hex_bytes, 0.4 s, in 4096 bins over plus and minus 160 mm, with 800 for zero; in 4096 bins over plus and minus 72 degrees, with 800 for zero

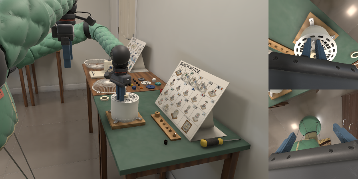R -224 171 733, 0 100 0, 22 0 -98, 110. L -57 401 947, 0 100 0, -64 0 77, 14. Camera 540, 1 35 94, 100 -3 0

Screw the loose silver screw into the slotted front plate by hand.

8008008008008008000007FF8018127FF7FE5F2DF7
